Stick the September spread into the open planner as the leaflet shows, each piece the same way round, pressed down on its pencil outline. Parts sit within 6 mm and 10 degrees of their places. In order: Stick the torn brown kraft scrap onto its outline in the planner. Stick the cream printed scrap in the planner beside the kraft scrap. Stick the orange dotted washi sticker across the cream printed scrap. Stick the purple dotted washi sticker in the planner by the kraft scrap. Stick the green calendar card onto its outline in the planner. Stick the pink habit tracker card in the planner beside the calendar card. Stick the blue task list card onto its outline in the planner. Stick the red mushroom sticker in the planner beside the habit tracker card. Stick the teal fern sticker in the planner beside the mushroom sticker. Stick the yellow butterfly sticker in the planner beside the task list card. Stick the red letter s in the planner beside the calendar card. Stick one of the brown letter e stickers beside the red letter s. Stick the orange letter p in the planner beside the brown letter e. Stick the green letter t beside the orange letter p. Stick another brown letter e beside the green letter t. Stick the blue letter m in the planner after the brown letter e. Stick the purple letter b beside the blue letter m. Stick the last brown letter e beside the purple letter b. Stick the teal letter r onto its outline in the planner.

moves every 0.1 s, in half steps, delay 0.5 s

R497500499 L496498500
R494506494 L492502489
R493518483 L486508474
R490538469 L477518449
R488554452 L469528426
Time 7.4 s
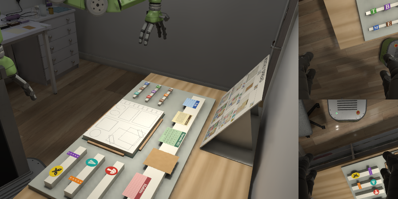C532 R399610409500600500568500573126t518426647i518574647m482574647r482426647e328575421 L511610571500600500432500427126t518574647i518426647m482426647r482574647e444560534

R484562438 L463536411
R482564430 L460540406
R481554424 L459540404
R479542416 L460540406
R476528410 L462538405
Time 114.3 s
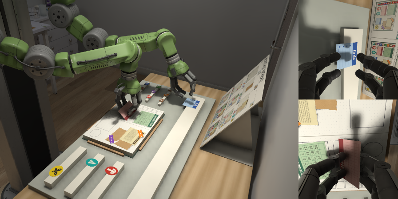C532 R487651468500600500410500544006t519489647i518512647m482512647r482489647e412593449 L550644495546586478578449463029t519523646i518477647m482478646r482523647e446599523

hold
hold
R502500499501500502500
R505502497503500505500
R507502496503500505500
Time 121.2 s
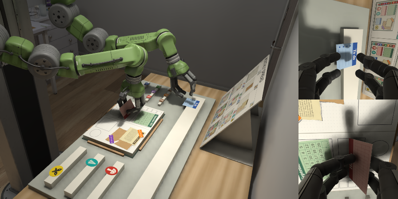C532 R490652468497600509409493540000t518505636i518518646m482523647r482490646e416592447 L550644495546586478578449463029t519523646i518477647m482478646r482523647e446599523

R496496497519488489500
R495498498519488492500t500500501e493528488 Le502498499
R495496498514490492500t500501502i500501501
R497496499
Rt500500502
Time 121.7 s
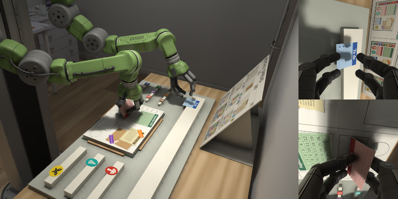C532 R489651468503596527404495528000t519506638i518519646m482523647r482490646e410596443 L550643495546586478578449463029t519523646i518477647m482478646r482523647e446599523

Rt500499500i500499499
Rt500499499i500499499
Rt500487506i500502499m500497500r500509496
Rt500489506
Rt500491505m500497500r500509496
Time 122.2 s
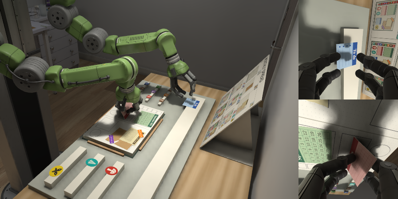C532 R489650469507590542402500517000t519507639i518521647m482523647r482490646e407601440 L550643495546586478578449463029t519523646i518477647m482478646r482523647e446598523

Rt500498501r500506496
Rr500505497
Rr500504497
Rr500503497
hold
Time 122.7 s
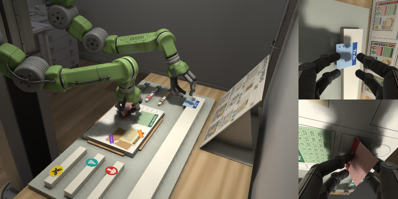C532 R489651469507590542402499517007t519498644i518521646m482521647r482496644e407601440 L550644495546586478578449463029t519523646i518477647m482478646r482523647e446598523

Rr500502498
Rr500502498
Rr500502498
Rr500502498
Rr500501498
R497498499496502502500r500501498
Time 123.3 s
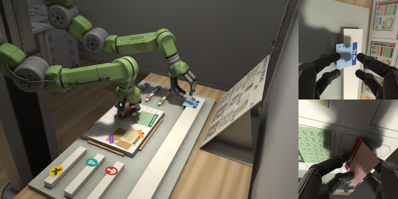C532 R489651469507590542402499517011t519496645i518523646m482520647r482505637e407601440 L550644495546586478578449463029t519523646i518477647m482478646r482523647e446598523

R497496499487508505500
R496494500480514509500
R496494500476514511500
R496494500477514512500
R496496500477514512500
R496494500476514511500
R496494500478514510500
R496494502479514511500
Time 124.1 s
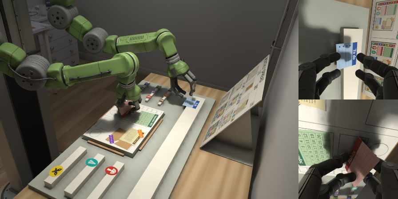C532 R488650468505595532403497524011t519496645i518523646m482520647r482507634e408600442 L550644495546586478578449463029t519523646i518477647m482478646r482523647e446598523

R496494502477514512500
R496494502476514511500
R496494502476514511500
R496494500479514511500
R496494502479514511500
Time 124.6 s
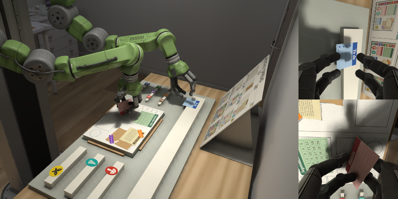C532 R488649468498599511408494538011t519496645i518523646m482520647r482507634e413596446 L550644495546586478578449463029t519523646i518477647m482478646r482523647e446598523

R496496502482510510500
R496498502489506506500
R497498499
hold
hold
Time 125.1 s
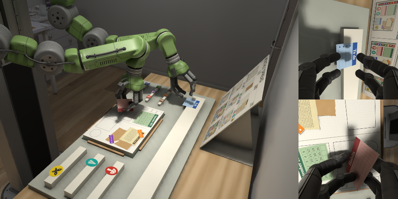C532 R487648468489599493414494550011t519496645i518523646m482520647r482507634e420590452 L550644495546586478578449463029t519523646i518477647m482478646r482523647e446598523

hold
hold
R499500498510492492500
R498500496518484488500
R496500493522480486500
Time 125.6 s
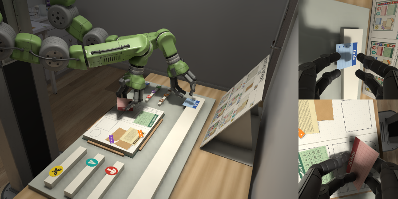C532 R487648468483598485417494555011t519496645i518523646m482520647r482507634e423587454 L550644495546586478578449463029t519523646i518477647m482478646r482523647e446598523

R497500490523480488500
R496502489521482489500
R495506487521482489500
R494508485523482488500
R492508481523482488500
R490508478523480488500
